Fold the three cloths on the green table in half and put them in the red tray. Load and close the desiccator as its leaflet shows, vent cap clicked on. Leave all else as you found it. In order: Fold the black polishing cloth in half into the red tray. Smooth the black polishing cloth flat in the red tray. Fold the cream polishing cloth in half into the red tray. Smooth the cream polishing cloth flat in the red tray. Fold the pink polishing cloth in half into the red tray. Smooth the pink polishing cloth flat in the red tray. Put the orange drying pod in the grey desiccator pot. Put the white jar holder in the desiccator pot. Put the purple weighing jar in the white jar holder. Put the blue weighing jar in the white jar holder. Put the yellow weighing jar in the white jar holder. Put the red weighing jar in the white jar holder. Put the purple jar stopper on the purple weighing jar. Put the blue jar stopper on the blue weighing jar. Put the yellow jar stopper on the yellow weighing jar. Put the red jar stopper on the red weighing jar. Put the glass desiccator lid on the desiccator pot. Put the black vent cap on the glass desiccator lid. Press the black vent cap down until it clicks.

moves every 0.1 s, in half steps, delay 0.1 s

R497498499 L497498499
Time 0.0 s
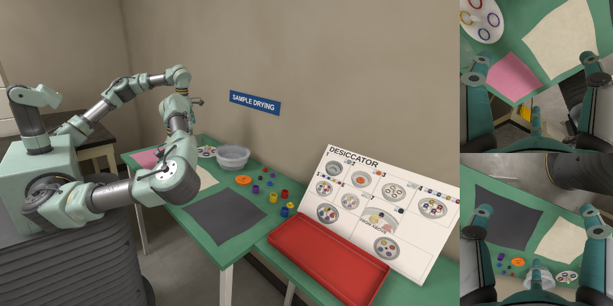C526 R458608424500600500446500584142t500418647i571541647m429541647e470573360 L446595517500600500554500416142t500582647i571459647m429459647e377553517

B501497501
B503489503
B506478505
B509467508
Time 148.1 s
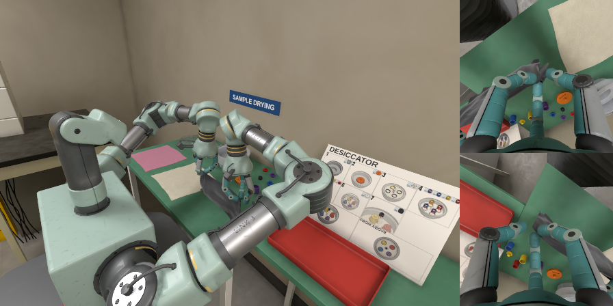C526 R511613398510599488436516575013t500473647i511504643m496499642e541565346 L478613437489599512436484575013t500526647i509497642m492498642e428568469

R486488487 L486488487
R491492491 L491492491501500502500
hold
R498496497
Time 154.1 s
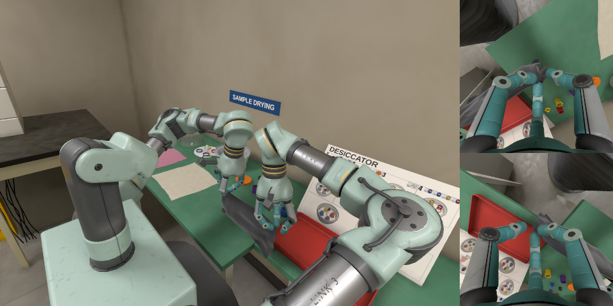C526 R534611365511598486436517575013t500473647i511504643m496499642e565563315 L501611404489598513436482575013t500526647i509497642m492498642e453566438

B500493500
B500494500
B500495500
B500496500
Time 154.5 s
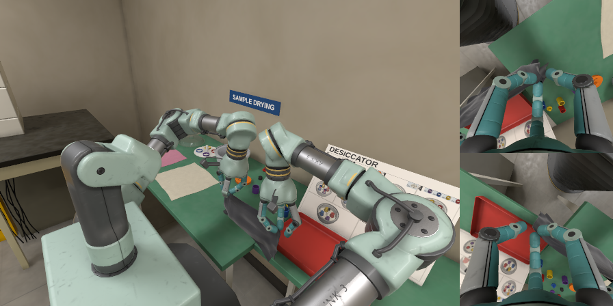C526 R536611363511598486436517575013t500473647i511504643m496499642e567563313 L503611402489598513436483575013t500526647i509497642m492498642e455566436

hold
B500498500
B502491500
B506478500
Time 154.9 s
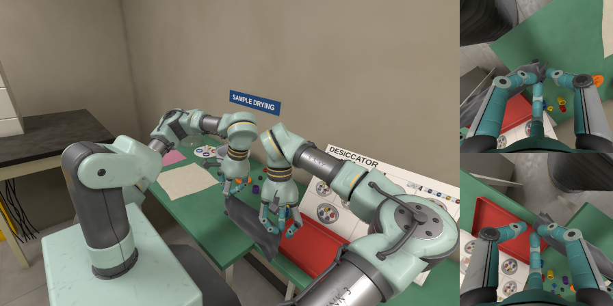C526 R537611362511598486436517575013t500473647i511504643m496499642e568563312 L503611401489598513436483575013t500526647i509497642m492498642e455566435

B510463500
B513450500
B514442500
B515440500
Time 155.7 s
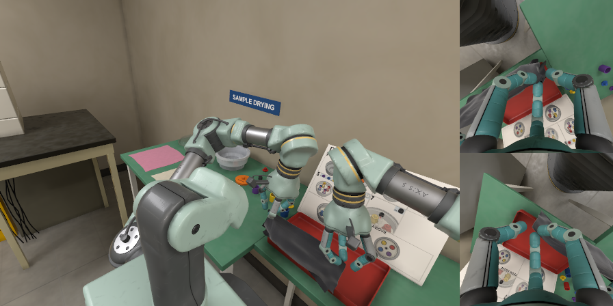C526 R570611339510599487436517575013t500473647i511504643m496499642e598563290 L536611378488598513436482575013t500526647i509497642m492498642e486566413

hold
hold
hold
hold
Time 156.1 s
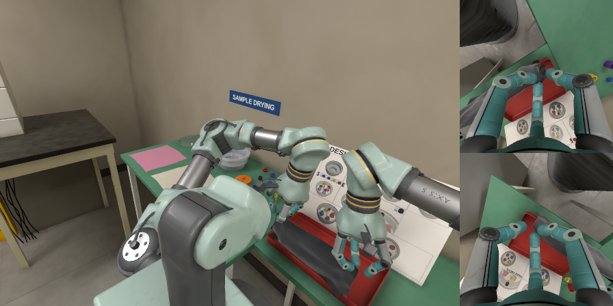C526 R573611337511598486436517575013t500473647i511504643m496499642e604563287 L539611376489598513436482575013t500526647i509497642m492498642e491566410

hold
hold
hold
hold
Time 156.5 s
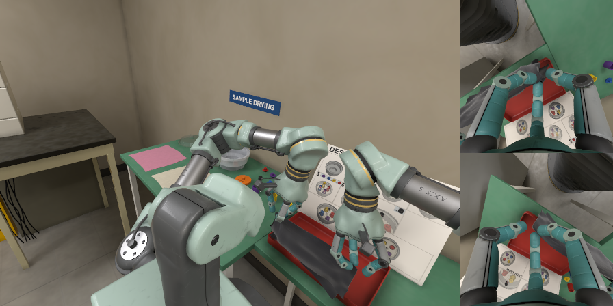C526 R573611337511599486436517575013t500473647i511504643m496499642e604563286 L540611375489598513436482575013t500526647i509497642m492498642e492566409

hold
hold
R499500498 L499500498
R502504499 L501506497
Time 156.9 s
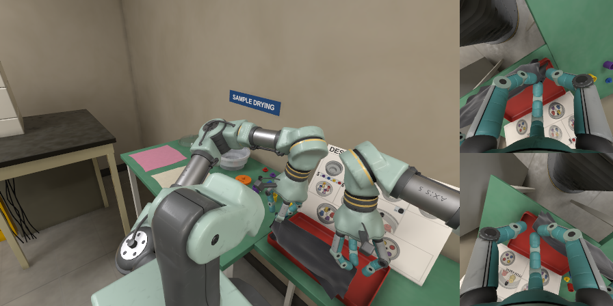C526 R573611337511598486436517575013t500473647i511504643m496499642e604563286 L539611376489598513436483575013t500526647i509497642m492498642e492566409

R503512501499500498500 L502514499501500502500
R501518502 L500522500
R502526503498500497500 L499532503504500503500
R503532505498500497500 L499540503
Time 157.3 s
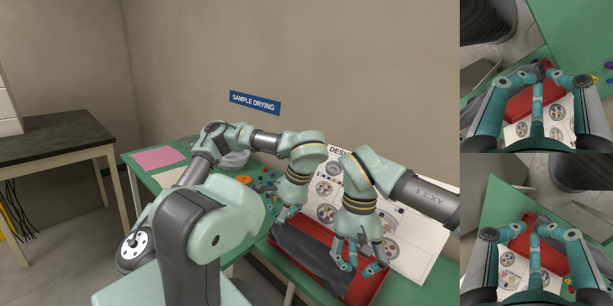C526 R573613337512598486436518575013t500473647i511504643m496499642e604564287 L540614376488598514436482575013t500526647i509497642m492498642e492567410

R508536509498500497500 L505542504504500503500
R511536512498500497500 L508542507
R517534514 L513536511
R518530515 L515534515
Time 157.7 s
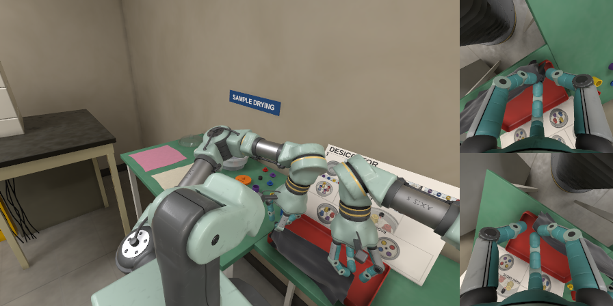C526 R575620339514598484436521574013t500473647i511504643m496499642e605568289 L541622377486598515436479574013t500526647i509498642m492498642e494572411

R521526518 L519528517
R522526520 L519526517
R524526519 L520524516
R524524519 L521524518
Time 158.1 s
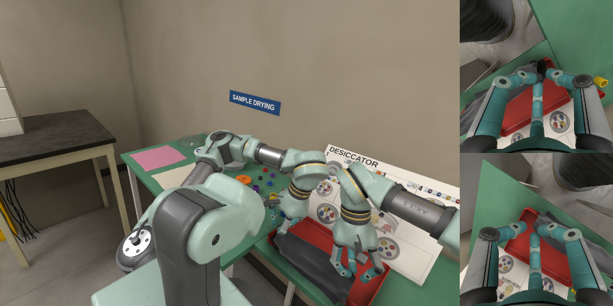C526 R579625343514598484437521574013t500473647i511504643m496499642e605571291 L544627380486598515436480574013t500526647i509498642m492498642e495575412

R524524519 L521524518
R523524521 L521524518
R523524521 L522522520
R525524520 L522522520
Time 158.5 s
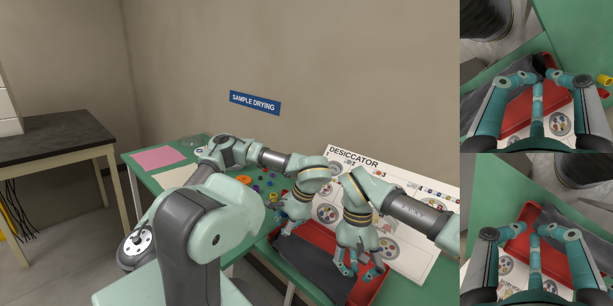C526 R584630347514598484436521574013t500473647i511504643m496499642e606574292 L548632384486598515436480574013t500526647i509498642m492498642e497578412

R524524519 L524520519
R525524520 L524520519
R525524520 L524520519
R525524520 L523522521
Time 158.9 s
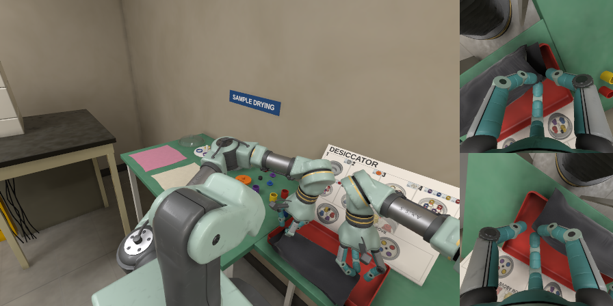C526 R588635351514598484436521574013t500473647i511504643m496499642e606577294 L553636388486598515436480574013t500526647i509498642m492498642e499581412

R523524521 L523522521
R523524521 L523520521
R525522520 L522518520
R525520520 L522518520
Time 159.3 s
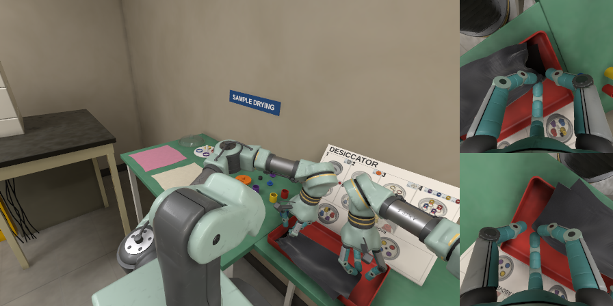C526 R593640355514598484436521574013t500473647i511504643m496499642e606580296 L557641392486598515436480574013t500526647i509498642m492498642e501583411

R524518519 L521516518
R520514516 L520514516
R520512516 L520512516
R520510516 L519510517
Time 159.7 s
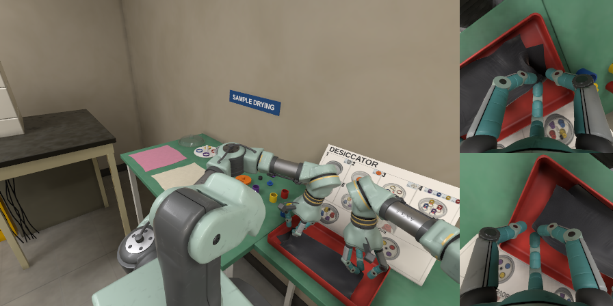C526 R598643358514598484437521574013t500473647i511504643m496499642e605583299 L562644395486598515436480574013t500526647i509498642m492498642e503585411

R520512516 L519510517
R520512516 L518510515
R520512516 L519510514
R521512518 L519508514
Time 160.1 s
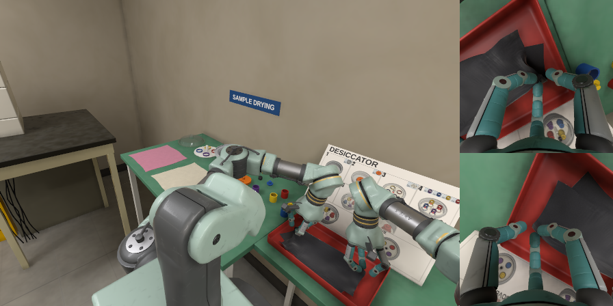C526 R601646362514598484437521574013t500473647i511504643m496499642e604584301 L565646398486598515436480574013t500526647i509498642m492498642e505587410

R521510518 L519508517
R520510516 L518508515
R517508514 L515508515
R513508511 L513506511
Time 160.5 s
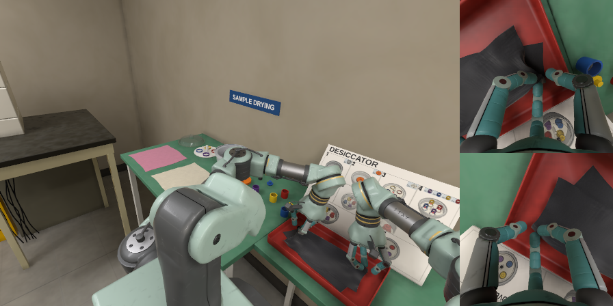C526 R606648365514598484437521574013t500473647i511504643m496499642e602586304 L569648402486598515436480574013t500526647i509498642m492498642e508588409

R508504507 L508504507
R505502504 L506502503
hold
hold
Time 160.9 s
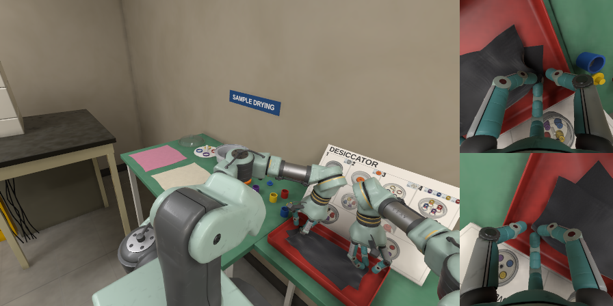C526 R607649367514598484437521574013t500473647i511504643m496499642e601587305 L571649403486598515436480574013t500526647i509498642m492498642e509589408

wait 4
L498496497
hold
hold
hold
Rt500504500i509508504m489510503 L499498498t500497500i512490505m487489505
R501498497i511510504m480516505 Li514488505m485487505
Ri513510504m477517505 Lt500497500i516488505m484486505
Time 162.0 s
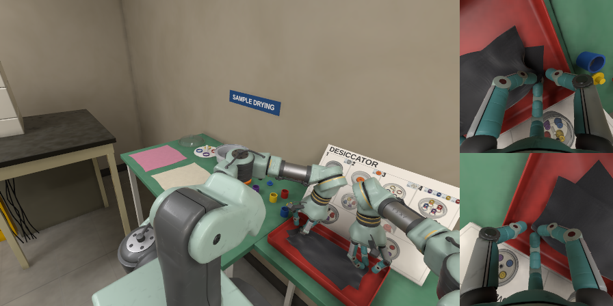C526 R607649367514598484437521574014t500474647i512505643m495500642e601587305 L571649403487598515436480574015t500526647i510496643m491497643e510589408

R502498499i505503502m489507503 L502498499i506496502m494495502
Ri500499500m499500500 L503498501i500501500m500501500
R504498503m502497500 L504498503
R504498503 L504498503
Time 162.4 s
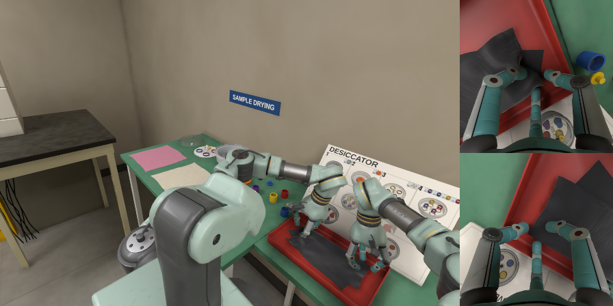C526 R608649367514598484436521574034t500477647i522513647m478514647e601587305 L571649403487598515436480574034t500523647i522487647m478486647e510589407

R505498504m501499500 L504496503m501501500
R505498502 L504496503
R504498503 L504496503
R504498500 L503498501
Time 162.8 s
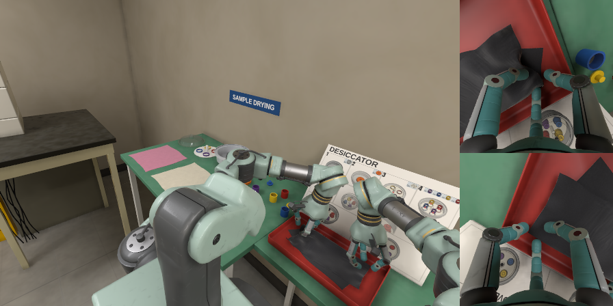C526 R609649368514598484436521574030t500477647i520512647m481512646e600587306 L572649404486598515436480574031t500523647i521488647m480488647e511589407

R503498501 L503498501
hold
hold
Rm498500501
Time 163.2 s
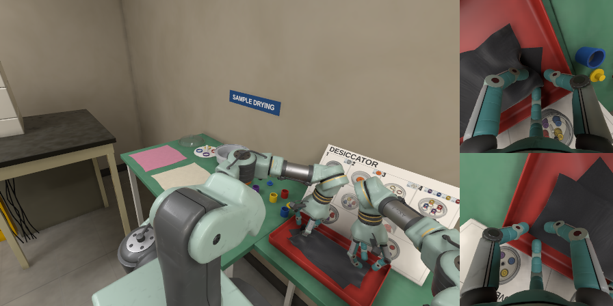C526 R609650368514598484436521574030t500477647i520512647m481512646e600588307 L573649405487598515436480574031t500523647i521488647m480488647e511589407

hold
Rm499500500
hold
R498496497
R498494497 L499494498
R498490497501500502500 L499490498
R498482497502500503500m501500500 L498482497498502497500
R498476497505500504500 L496476497495502496500
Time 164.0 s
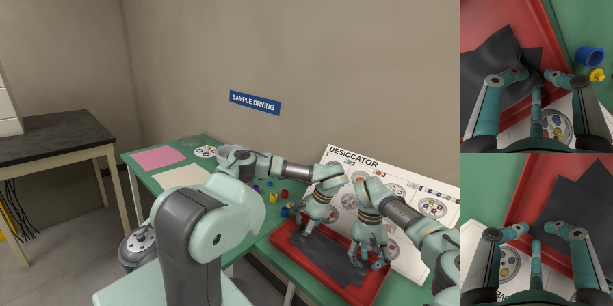C526 R609649368514598484436521574031t500477647i520512647m480512647e600587307 L573649405487598515436480574031t500523647i521488647m480488647e511589407

R497466495507500505500 L495466496494502494500
R495462491508500507500 L493460495494500494500
R491458489 L490458490495500496500
R486460483 L485462485
